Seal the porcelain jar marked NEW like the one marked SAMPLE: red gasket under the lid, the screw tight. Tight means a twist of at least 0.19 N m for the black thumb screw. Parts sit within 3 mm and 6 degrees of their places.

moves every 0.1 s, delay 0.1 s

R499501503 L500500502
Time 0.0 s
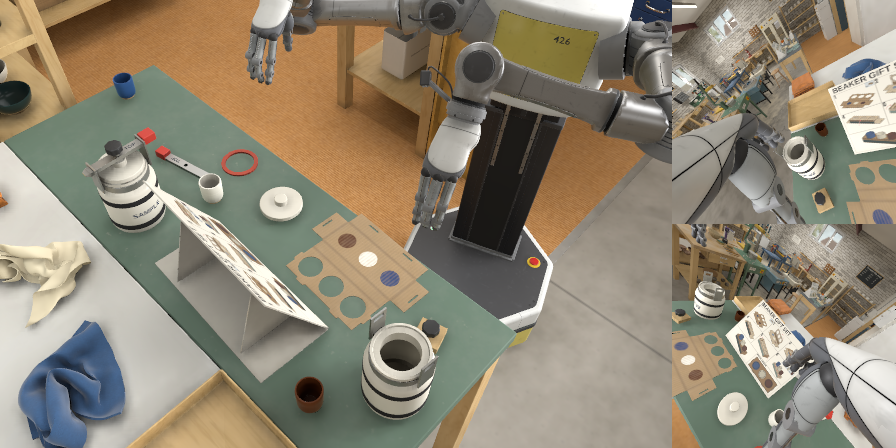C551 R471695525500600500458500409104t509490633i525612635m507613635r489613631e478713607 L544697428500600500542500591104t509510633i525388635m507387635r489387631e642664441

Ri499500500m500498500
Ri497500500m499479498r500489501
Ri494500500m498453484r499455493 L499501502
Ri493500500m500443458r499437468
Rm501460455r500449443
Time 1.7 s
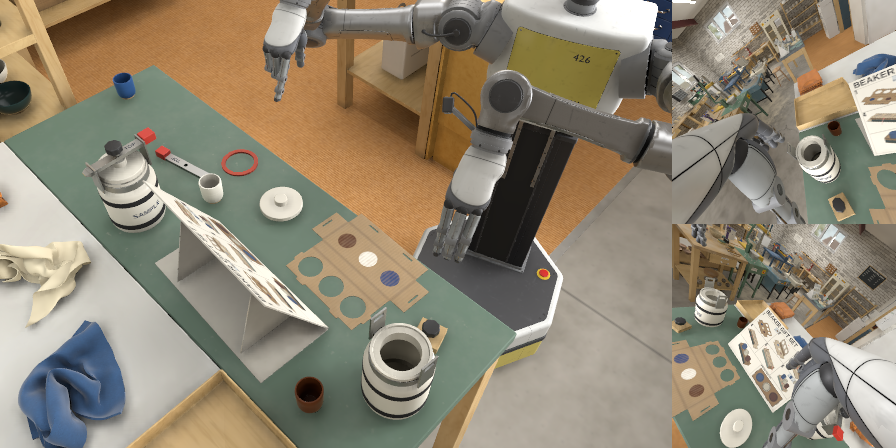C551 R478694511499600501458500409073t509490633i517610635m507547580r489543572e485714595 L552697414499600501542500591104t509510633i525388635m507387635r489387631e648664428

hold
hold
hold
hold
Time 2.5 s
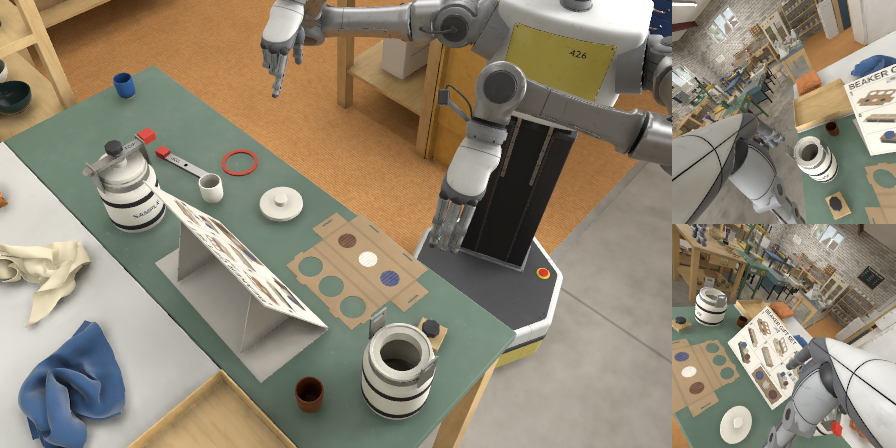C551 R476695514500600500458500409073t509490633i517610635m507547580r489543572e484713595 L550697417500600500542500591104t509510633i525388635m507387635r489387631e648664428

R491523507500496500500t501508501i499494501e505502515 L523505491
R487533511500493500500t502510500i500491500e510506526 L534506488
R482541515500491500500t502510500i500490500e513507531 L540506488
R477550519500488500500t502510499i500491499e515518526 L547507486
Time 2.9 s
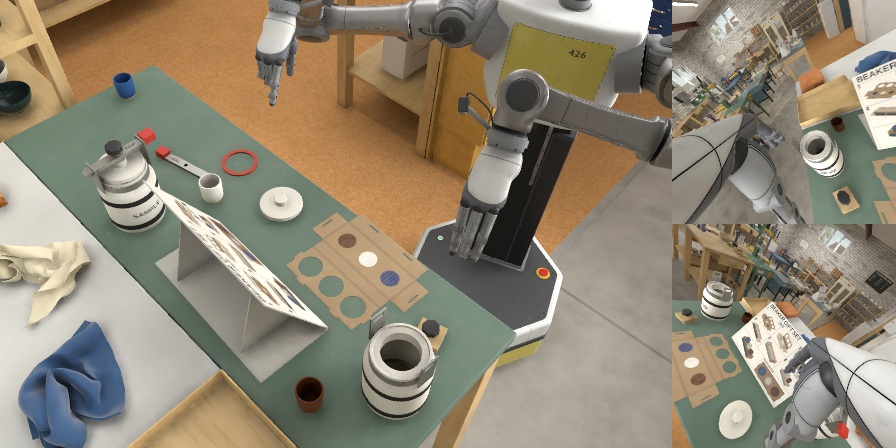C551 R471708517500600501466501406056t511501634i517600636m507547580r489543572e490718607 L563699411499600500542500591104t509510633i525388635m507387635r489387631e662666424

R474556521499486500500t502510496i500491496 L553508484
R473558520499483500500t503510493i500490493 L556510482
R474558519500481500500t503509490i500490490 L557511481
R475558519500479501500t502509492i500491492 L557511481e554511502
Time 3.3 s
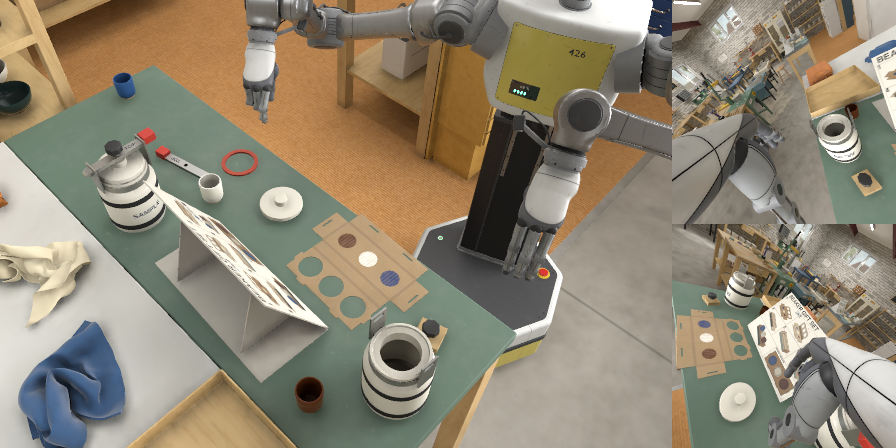C551 R460732525500600500490500400035t513515627i517586628m507547580r489543572e498732613 L586703403499600500542501591104t509510633i525388635m507387635r489387631e686671421

R475558520500479501500t502510496i500491496 L556512482e554509506
R475558520500479500500t502508499i501490499 L555513483e551510509
R475558519500480500500i501494500 L552513484500499499500e546511511
R475558518500483501500i501495500 L545513485e540509512
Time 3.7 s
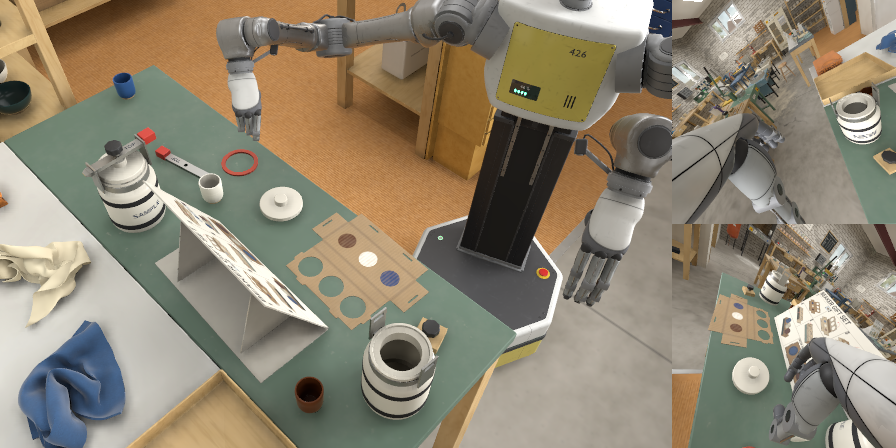C551 R448759534501600499524499403019t515525622i517574624m507547580r489543572e501739613 L613709393500600500542501591104t509510633i525388635m507387635r489387631e710674425

R476556518500486501500t500503500i500496500 L537514488
R480550516500488501500t500503500 L525513493
R484543513501491501500t500501500 L515512496
R489533509501494501500t500504499i501495498m500500499r500500499 L507508499
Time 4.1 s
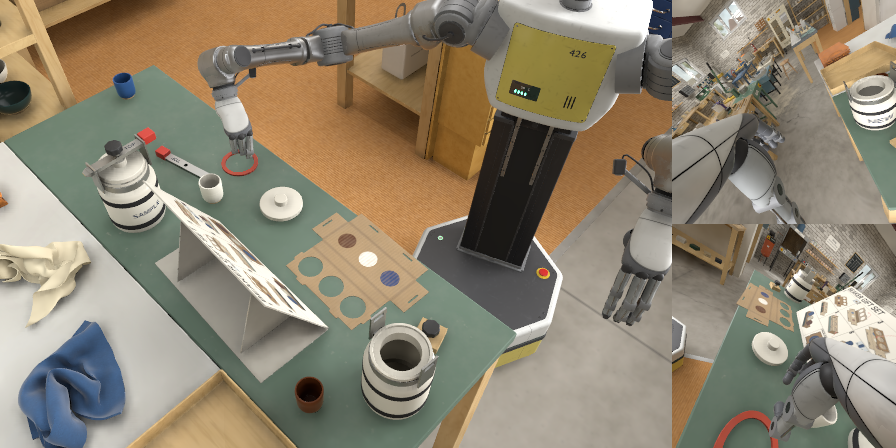C551 R441778539501600499538499408015t516528623i518571624m507547580r489543572e500742608 L622714389500600500541500591104t509510633i525388635m507387635r489387631e721676430

R493523505500496501500t500502500i500499500m500501500r501500500
R497512503t500502499i500499499
R499504502t500501500i499502500m500500501
Ri500501500
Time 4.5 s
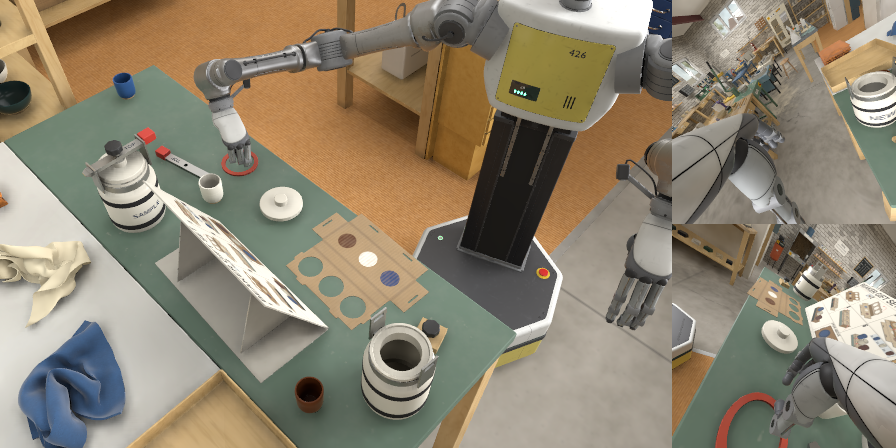C551 R439784540500600499542499409012t516530622i518570623m507547580r490543572e500743606 L623714389500600500541500591104t509510633i525388635m507387635r489387631e722676430

Rr499500500
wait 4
R500503502 L499500503
hold
L499500503
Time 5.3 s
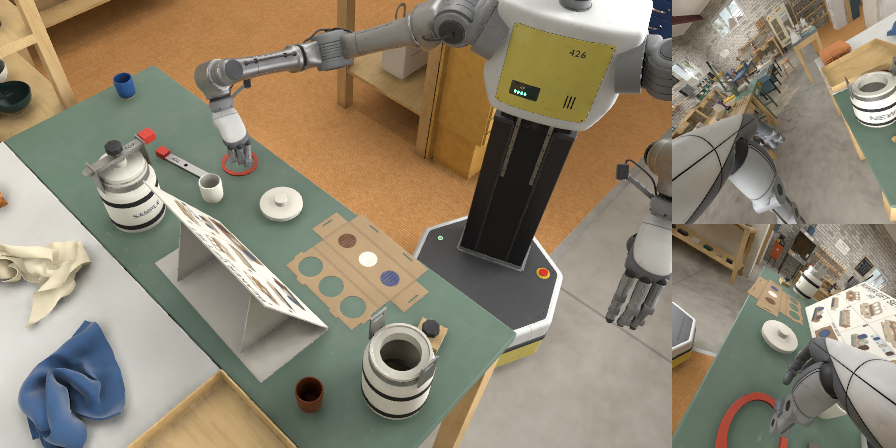C551 R439784540500600500542500409012t516531622i518571623m507547580r489543571e500743607 L623714389500600500541500591104t509510633i525388635m507387635r489387631e722676430

hold
hold
R499510499500499500500t500501500i500499500
R499519497t500503499i500497499m500500499r500501499
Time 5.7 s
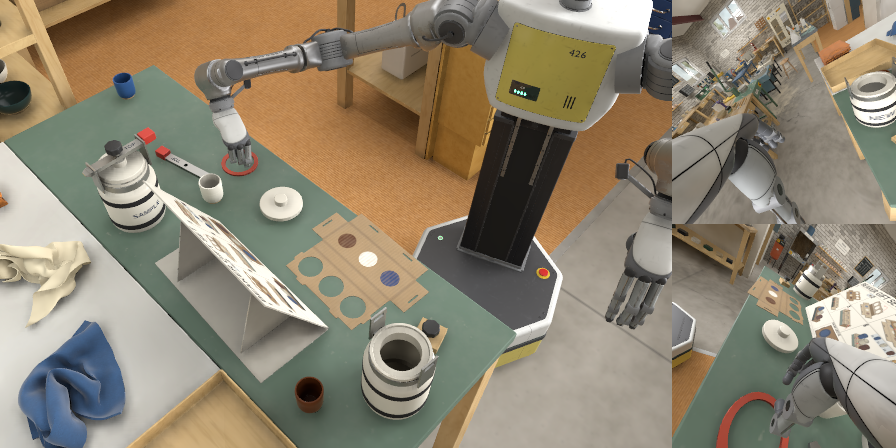C551 R439785540500600500542500409012t516531622i518571623m507547580r489543571e500743606 L623714390500600500541500591104t509510633i525388635m507387635r489387631e722676430

R499523497t500501500i500499500m500501500r500501500
R500522499m500501500
R500519501
R500514502
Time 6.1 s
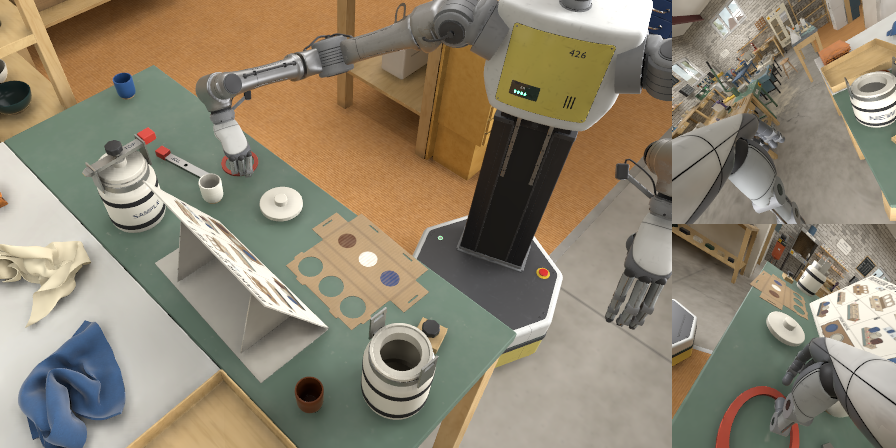C551 R439795539500600500543500409011t517532622i518570623m507547580r489544571e501746603 L623714390500600500541500591104t509510633i525388635m507387635r489387631e722676430

R500508501
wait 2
Rt500501500i500499500
Rt501504500i500496500
hold
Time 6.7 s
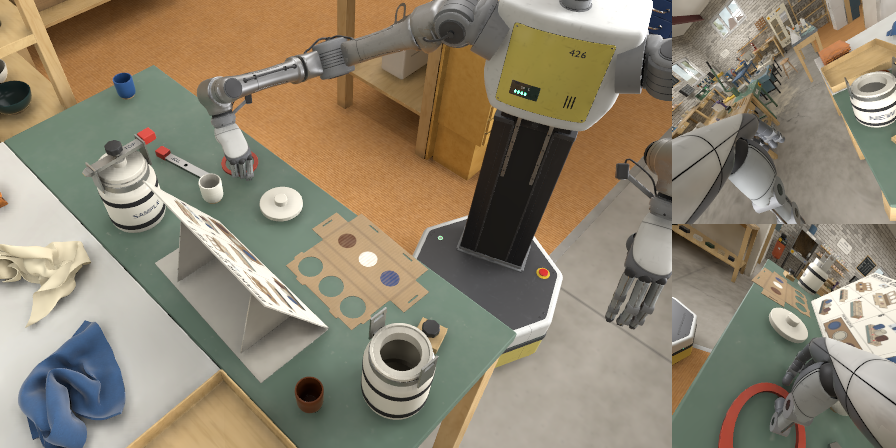C551 R439796539500600500543500409010t517532622i518569623m507547580r489544571e501747603 L623714390500600500541500591104t509510633i525388635m507387635r489387631e722676430

Rt501504500i501496500
Rt501504500i501496500
Rt500504500
Rt501504501i500496501
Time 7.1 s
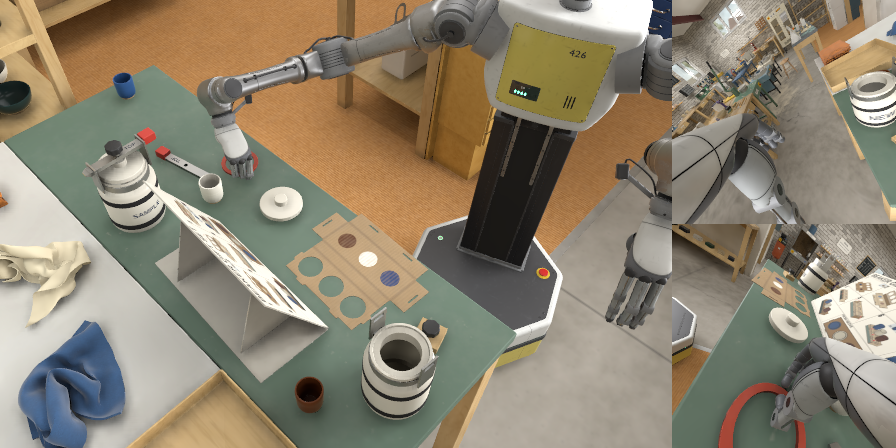C551 R439796539500600500542500409001t518538622i519563623m507548580r489544571e501747603 L623714390500600500541500591104t509510633i525388635m507387635r489387631e722676430

Rt501504500i500496501
Rt500499500i500499501
Rt500504498i500498498m500499499r500500499
Rt500506497i500496497m500499497r500500497
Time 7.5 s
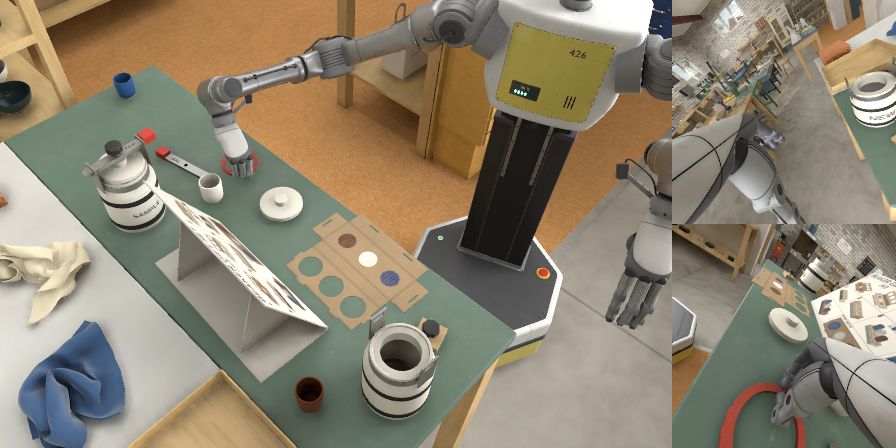C551 R439795539500600500542500409000t518539622i519562624m507547580r489544571e501747603 L623714390500600500541500591104t509510633i525388635m507387635r489387631e722676430

Rm500500496
Rm500500496r500500497
Rt500505499m500500497r500500497 L500500502
Rt500505499m500500498
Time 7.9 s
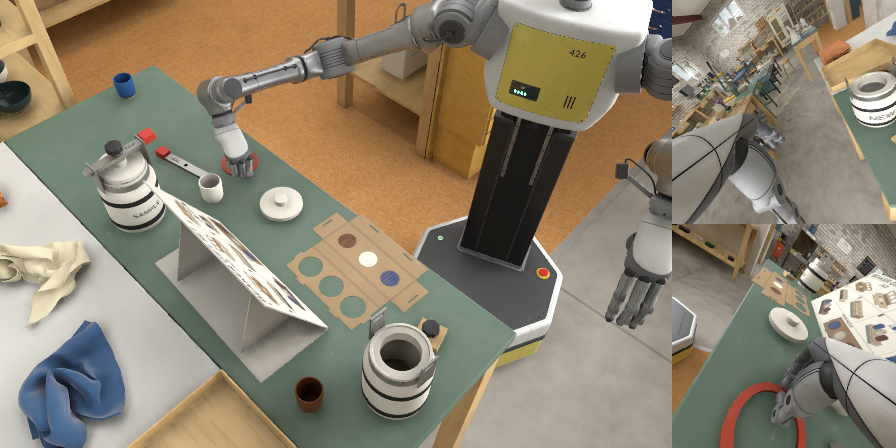C551 R439796539500600500542500409000t518540622i519561623m507547576r489544568e501747603 L623714390500600500541500591104t509510633i525388635m507387635r489387631e722676430

Rt500506499m500500498r500501498
hold
hold
R500496501
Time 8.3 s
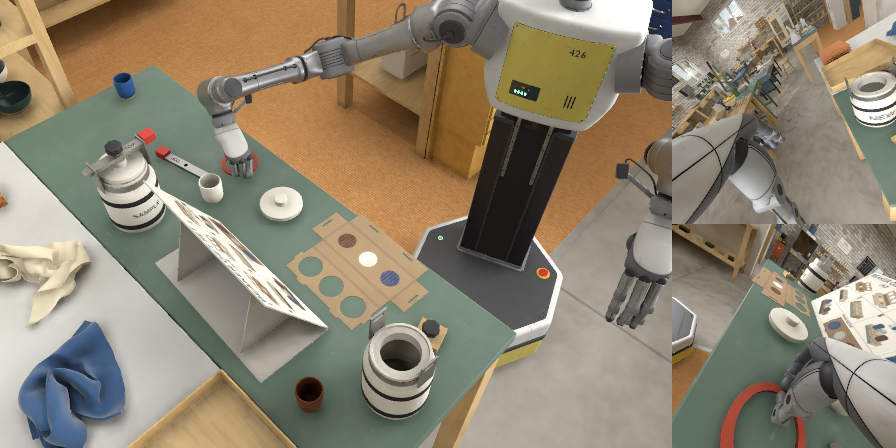C551 R439796539500600500542500409000t518540623i519561623m507547573r489545565e501747603 L623714390500600500541500591104t509510633i525388635m507387635r489387631e722676430

R500489501
R501480499t500505498i501495499r500500499
R503474496500501500500t500506497i501494498m500501499
R508470485500502500500t500507497i501493498m500501498r500500498
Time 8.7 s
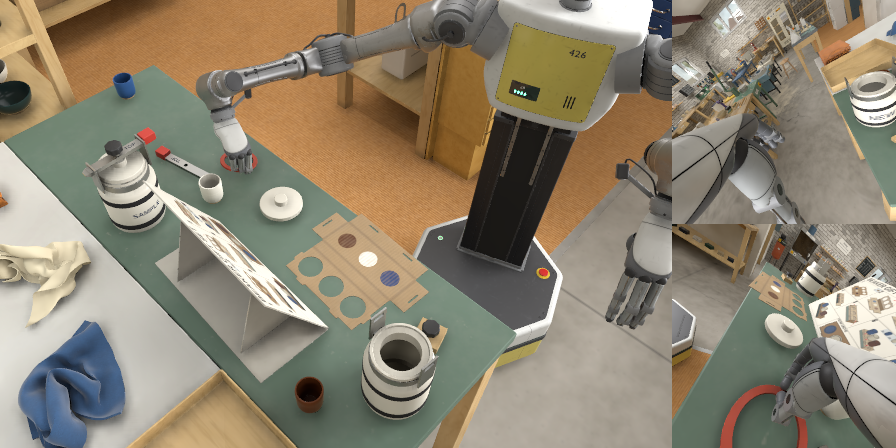C551 R440786537500600500541500409000t518541623i519561623m507548572r489545564e500744605 L623714390500600500541500591104t509510633i525388635m507387635r489387631e722676430

R515468473500503500500t500509497i501492497m500501498
R521468461500505500500t500509496i501492496m500500498r500501498
R525469455500505499500t501510496i502491496m500500497r500501498
R527471452499505499500t501511496r500501498
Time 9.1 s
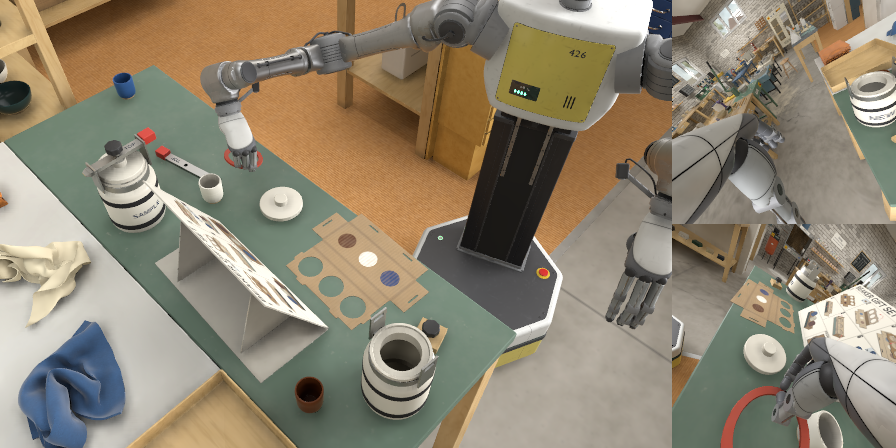C551 R449772519500600501535501407000t518541623i519561624m507548569r489546562e499743602 L623714390500600500541500591104t509510633i525388635m507387635r489387631e722676430

R526473451499506500500t501511496e490502468
R527475451499506500500t500510495i501491495
R528476450499506499500t500510495m500501499r500500499
R528478450499507499500t500510495
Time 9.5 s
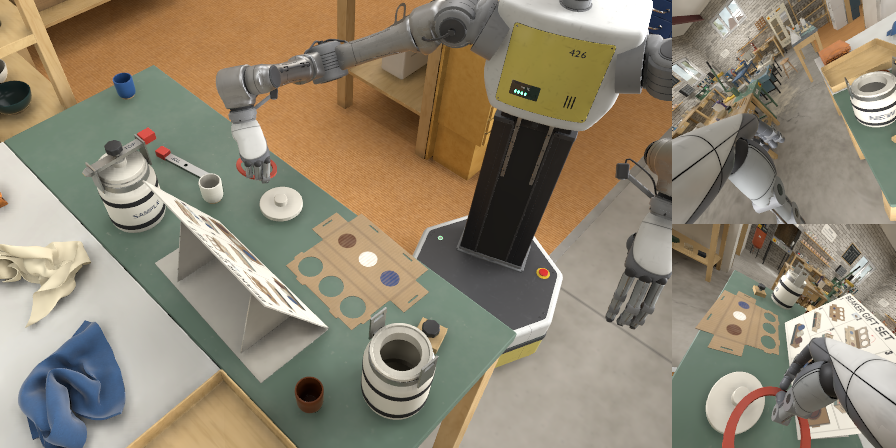C551 R461760497500600501527501404000t518541623i519561624m507549568r489546560e495744592 L623714390500600500541500591104t509510633i525388635m507387635r489387631e722676430

R528478449499508500500t501511496
R528479449499508500500t501511496
R528479449499509500500t501511496e494499445
R528480449499509500500t501511495
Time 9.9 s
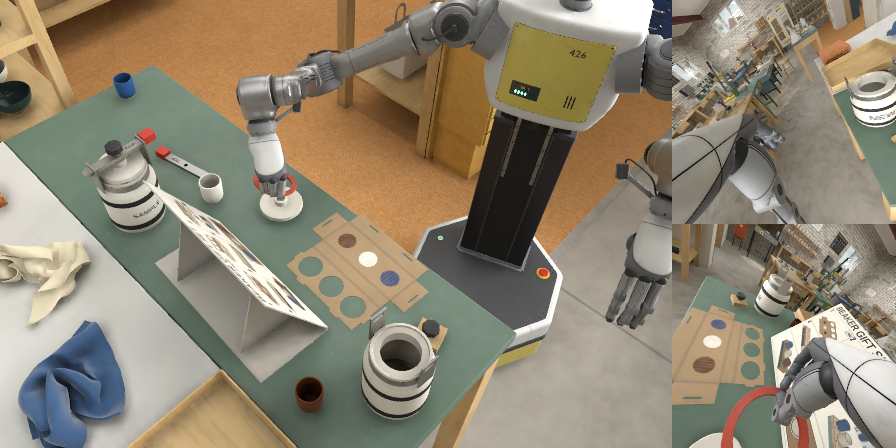C551 R473751474500600501514501401000t518541624i519560623m507549568r489546560e492743576 L623714390500600500541500591104t509510633i525388635m507387635r489387631e722676430

R529481448498509500500t501511495
R528481448499509500500t501511495
R528482448499509500500t501511495
R529482448499509500500t501511495i502492496
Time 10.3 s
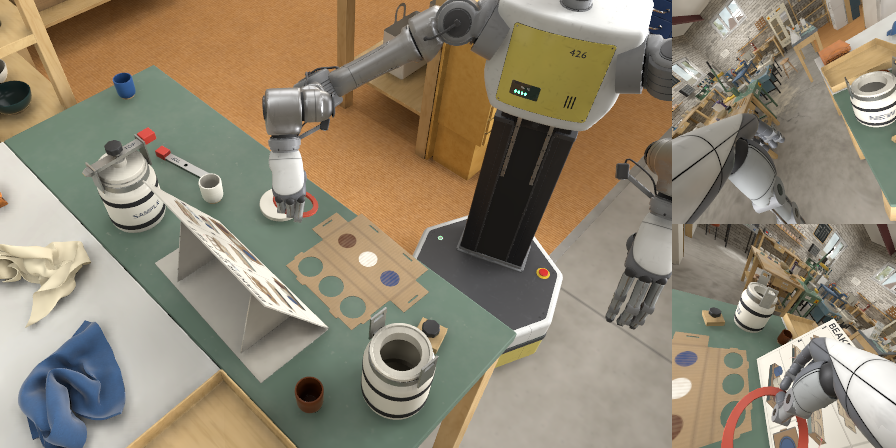C551 R483744454500600501502501400000t518541624i519560623m507549568r489546560e491741554 L623714390500600500541500591104t509510633i525388635m507387635r489387631e722676430

R529483448499509500500t501511495
R529484448499509501500t500511495e517489432
R529485447499509501500t501511495i501492496
R529485447499508500500t501511495
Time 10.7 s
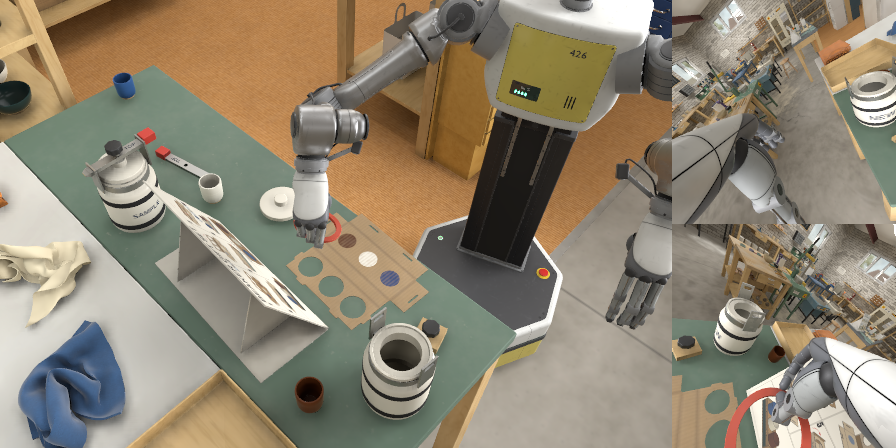C551 R497736427500600501487501401000t518541623i520560624m507549568r489546560e496737530 L623714390500600500541500591104t509510633i525388635m507387635r489387631e722676430

R529486447499508500500t501511495
R529487447499507501500t501511495
R530488447499507501500t501511495
R530490447499506501500t501511495
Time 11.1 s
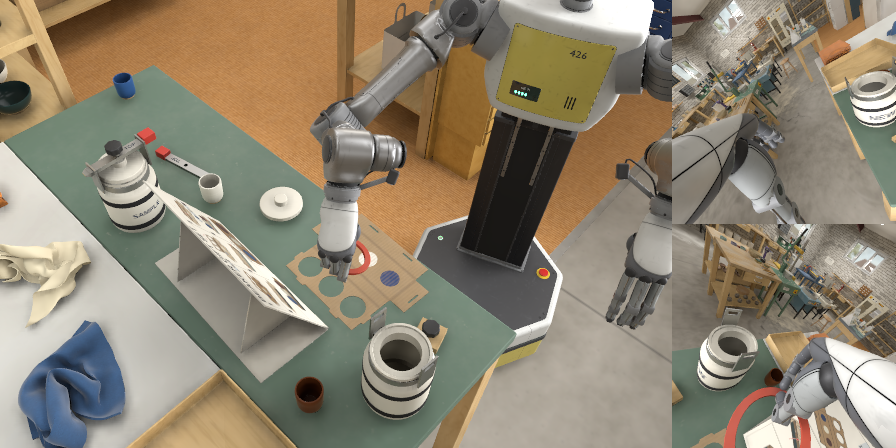C551 R508730407501600501478501403000t518541623i520560624m507549568r489546560e506728507 L623714390500600500541500591104t509510633i525388635m507387635r489387631e722676430

R530492447499506501500t501511495
R529494447499505501500t501511495
R529497449499505501500t501511495
R526503456499504501500t501511495
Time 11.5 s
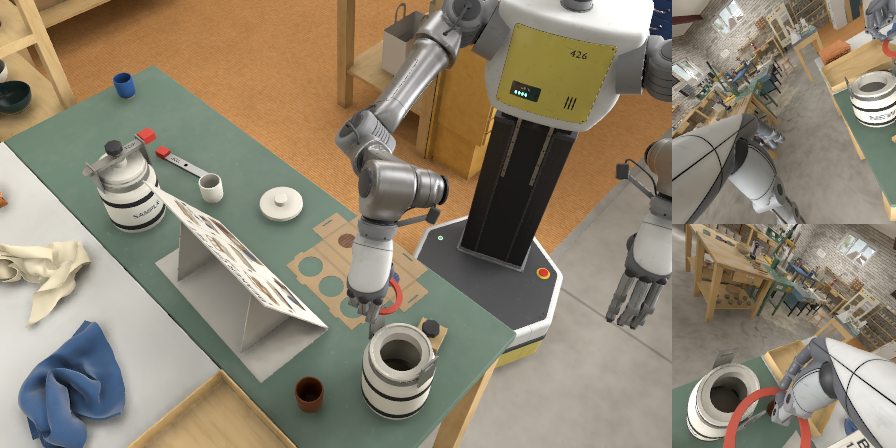C551 R522727380500600502469502405000t518541623i520560624m507549568r489546560e522716488 L623714389500600500541500591104t509510633i525388635m507387635r489387631e722676430

R521508465499503500500t501511495
R513513479498503500500t501511495
R507515490t501511495
R502512499t501511495
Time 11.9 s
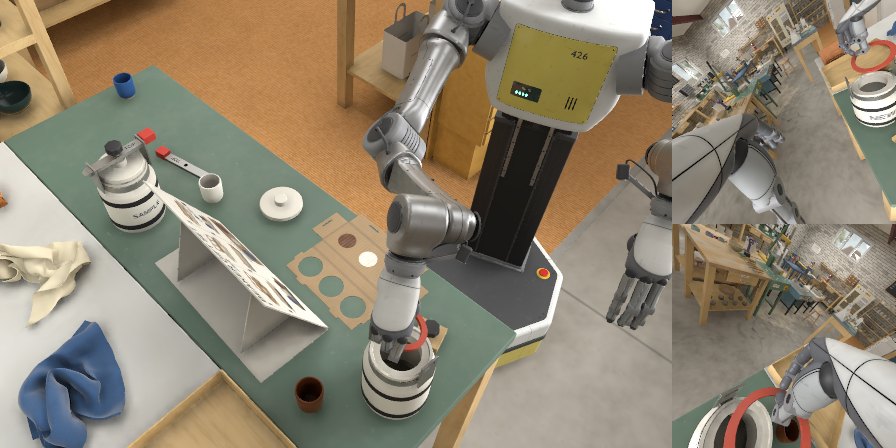C551 R527731370500600501466501406000t518541623i520560624m507549568r489546560e532712481 L623714390500600500541500591104t509510633i525388635m507387635r489387631e722676430

Rt501511495
Rt501511495
R500502503500500500500t501511495
Rt501511495
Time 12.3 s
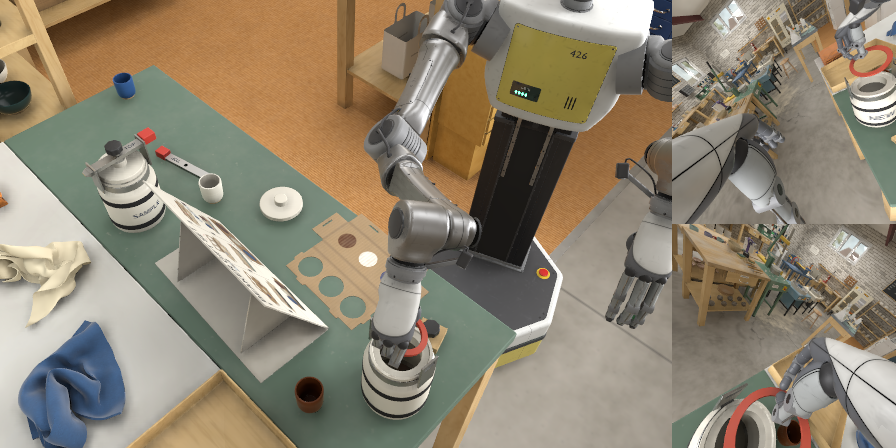C551 R527732370500600500466500406000t518541623i520560624m507549568r489546560e532713481 L623714390500600500541500591104t509510633i525388635m507387635r489387631e722676430

Rt501511495
R501501503t501511495
R501502504501500496500t501511495
R501504504502500492500t501511495
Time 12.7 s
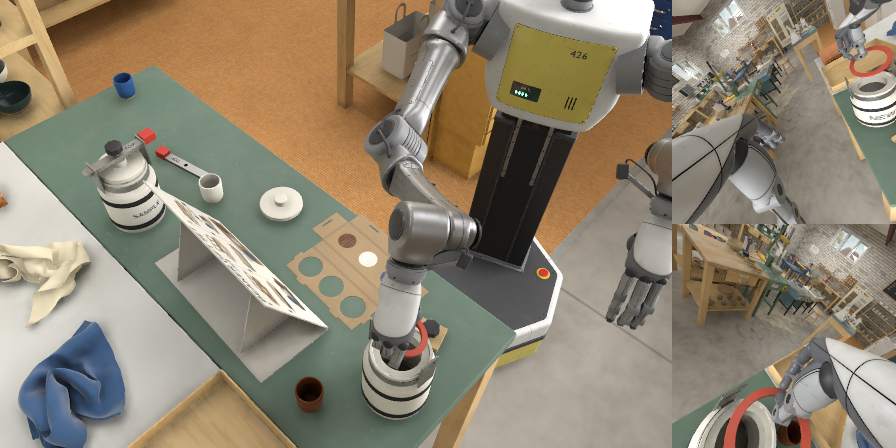C551 R527733371503600501466502406000t518541623i520560624m507549568r489546560e533712481 L623714390500600500541500591104t509510633i525388635m507387635r489387631e722676430

R500507504503500487500t501511495
R500508504504500484500t501511495i501492497
R500509504504499483500t501511495
R502511505503499484500t501511495
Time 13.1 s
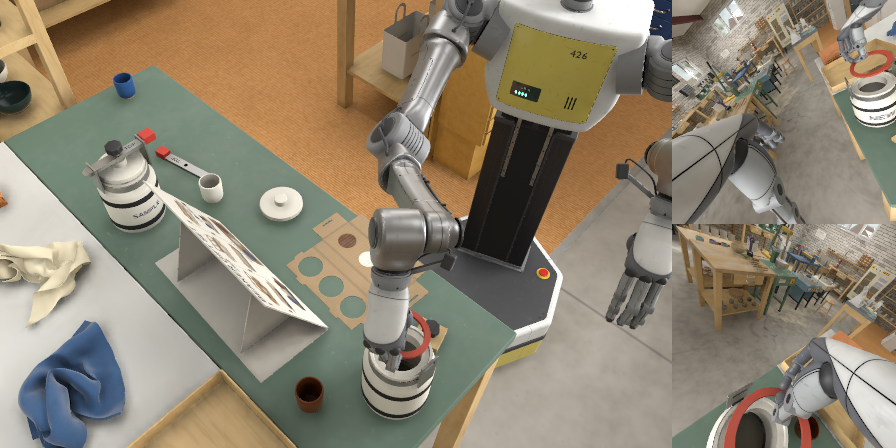C551 R528735370523597506468514406000t518541623i520561624m507549568r489546560e534708479 L623714390500600500541500591104t509510633i525388635m507387635r489387631e722676430

R503522507502500490500t501511495
R503531507501500496500t501510495i501491495
R503534507t500510496
R503530507t500510496
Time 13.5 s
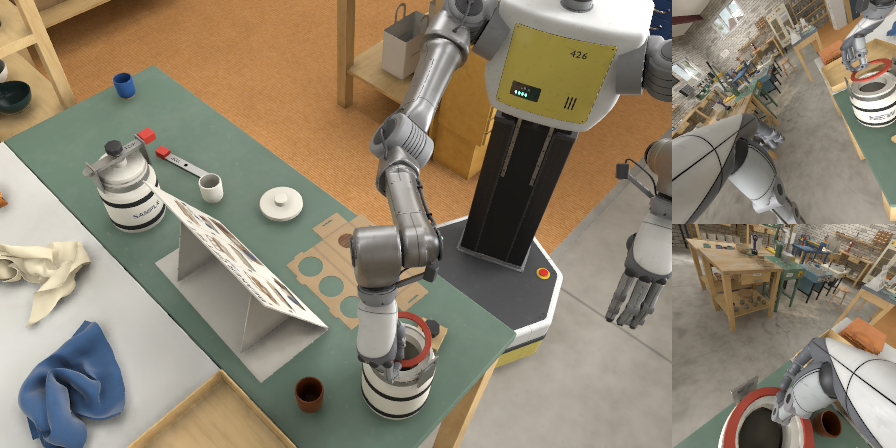C551 R528747371532594509469519407000t518542623i519561625m507549568r489546560e535712479 L623714390500600500541500591104t509510633i525388635m507387635r489387631e722676430

R502521507t501510496
R502515507t500508497i501493497
Rt500503499i500498499
R503503507t500499500i500501500
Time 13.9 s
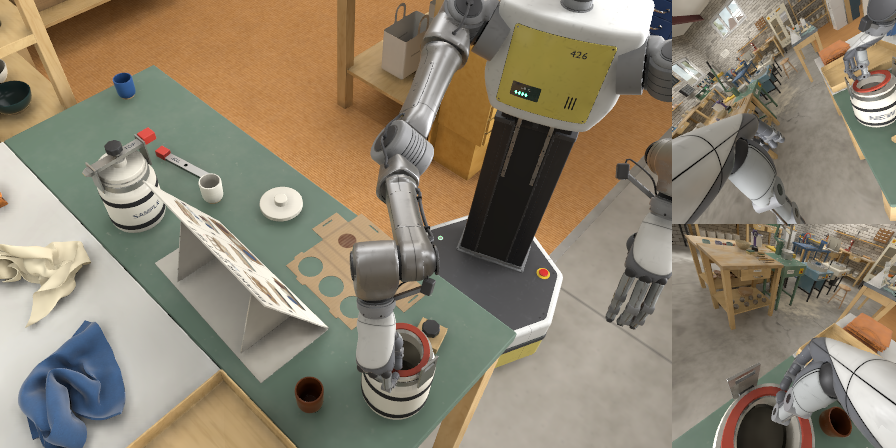C551 R528753371532595508469518407000t518541623i519561624m507549568r489546560e536715480 L623714390500600500541500591104t509510633i525388635m507387635r489387631e722676430

hold
R503502507500500499500t500499500i500502501
Rt500499500i500503501
Rt499497500i499505501
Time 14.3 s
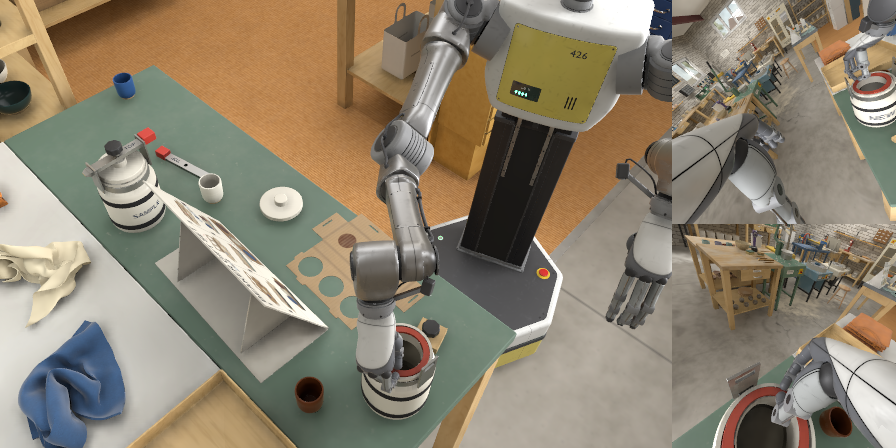C551 R528753371532594508469518407000t518540623i519561624m507549568r489546560e536715480 L623714390500600500541500591104t509510633i525388635m507387635r489387631e722676430

Rt499493499i498510500m500499504r500499503
Rt499493499i498512500m500498507r500499506
Ri498511501m500498508r500499507
Ri499509501m500500506r500499506
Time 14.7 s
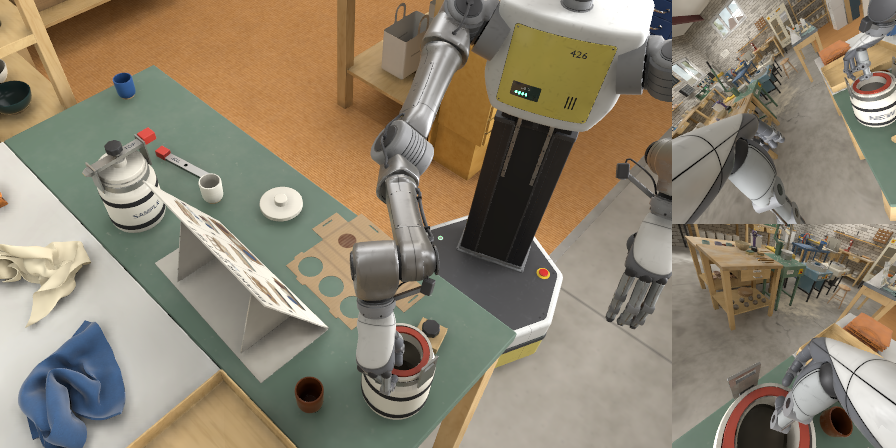C551 R528753371532594508469518407010t517533622i518572623m507547574r489545566e536715480 L623714390500600500541500591104t509510633i525388635m507387635r489387631e722676430

Ri500499500m500500505r500499505
Ri501496500r500499503
Ri501495500m500500502r500499502
R502498507
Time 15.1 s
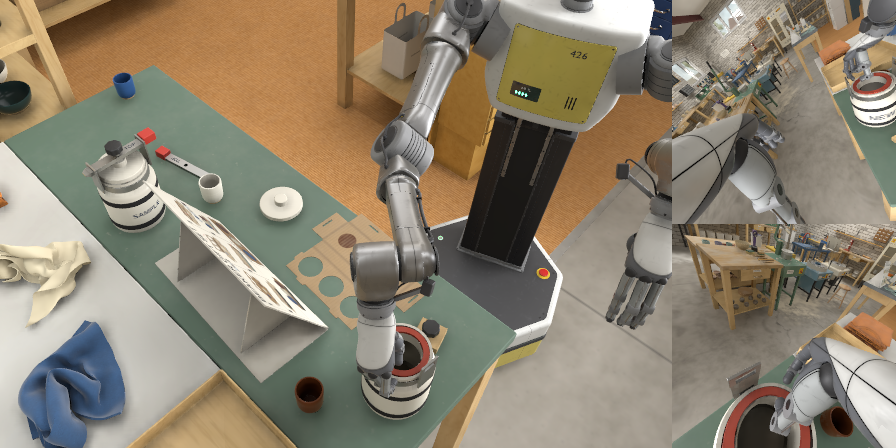C551 R528753371532594508469519407010t517532622i518570624m507547579r489543571e536715480 L623714390500600500541500591104t509510633i525388635m507387635r489387631e722676430

R502491506499500502500
R503482505499500505500
R504475505498500509500
R504471505496500514500
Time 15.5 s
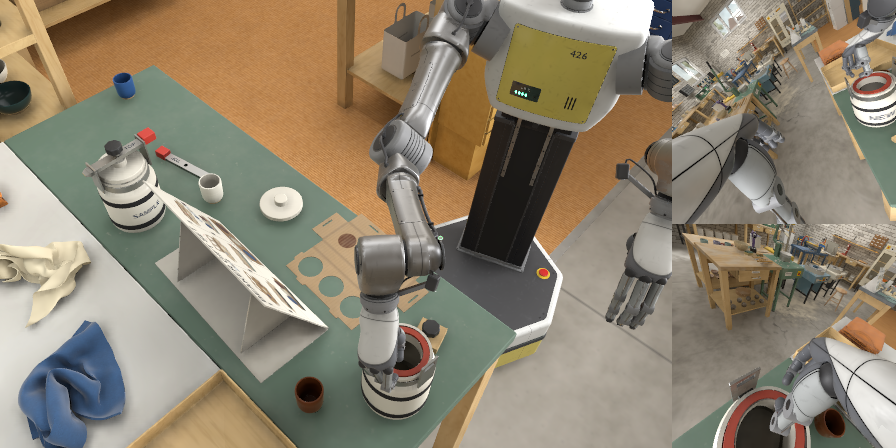C551 R528747371525597506467514407010t517532622i518570624m507547580r489543571e535715480 L623714390500600500541500591104t509510633i525388635m507387635r489387631e722676430

R504472505496499516500
R504475504497499514500
R503480503498500511500
R502487503498500508500e510484491
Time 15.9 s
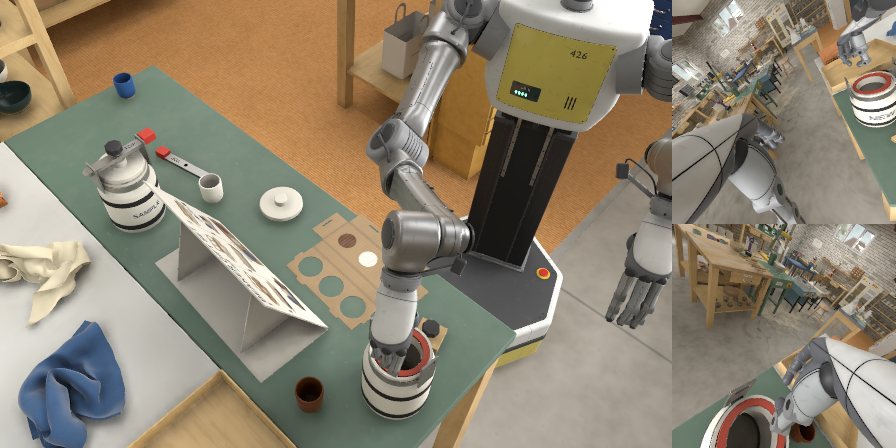C551 R529736371504600501466503406010t517532622i518570624m507547580r489543571e534715481 L623714390500600500541500591104t509510633i525388635m507387635r489387631e722676430

R501493503
R500498503500500501500
hold
R501501503500499500500
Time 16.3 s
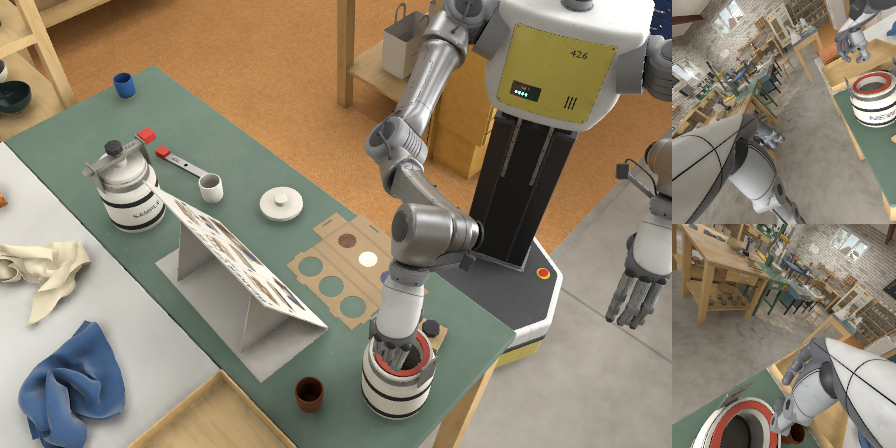C551 R528734371500600501465501406010t517532622i518570624m507547580r489543571e533714481 L623714390500600500541500591104t509510633i525388635m507387635r489387631e722676430

hold
hold
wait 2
R501500504
hold
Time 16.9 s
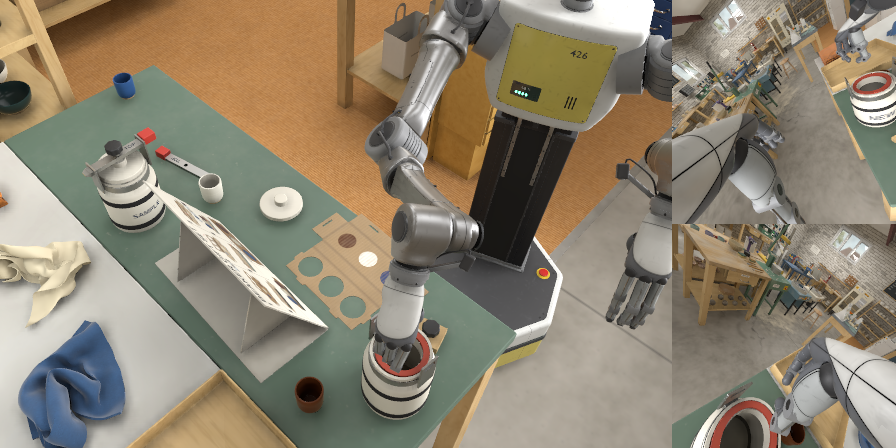C551 R529734371500600500466500406010t517532622i518570624m507547580r489543571e533714481 L623714390500600500541500591104t509510633i525388635m507387635r489387631e722676430

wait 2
Rt500499501i499501502m499500501
Rt498492507i500511509m499501513
Rt495478512i502526512m498510534
Rt493465510i503532509m498540550
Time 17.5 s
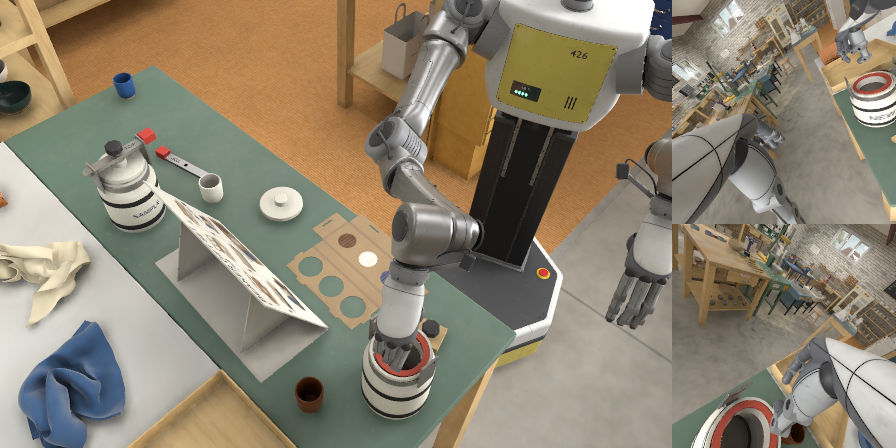C551 R529734371500600500466500406027t514523630i518584633m506548597r489543571e533714481 L623714390500600500541500591104t509510633i525388635m507387635r489387631e722676430

Rt495469503i505526502m500556539
Ri506513499m502546517
Rt499491498i505506498m502527502
Rm501513500
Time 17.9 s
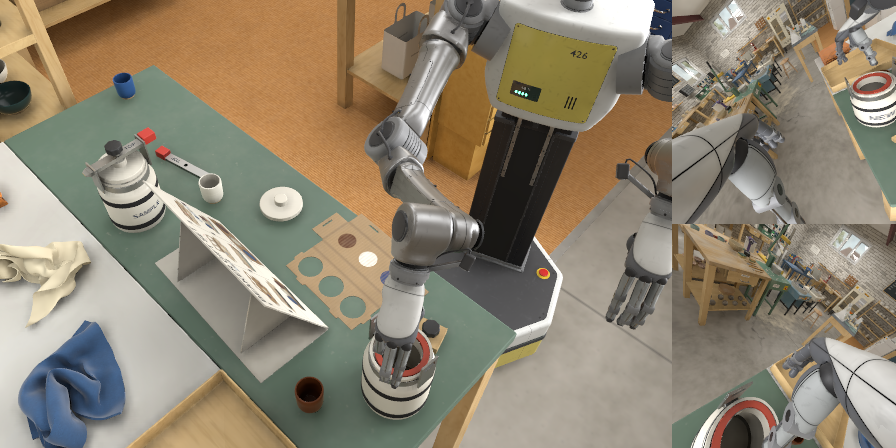C551 R529734371500600500466500406102t509491633i525609636m506608635r489543571e533714481 L623714390500600500541500591104t509510633i525388635m507387635r489387631e722676430

hold
hold
R497492510500499500500t501506501i500501499m500495500
R493484518500498500500t501509501i500498499m500491500
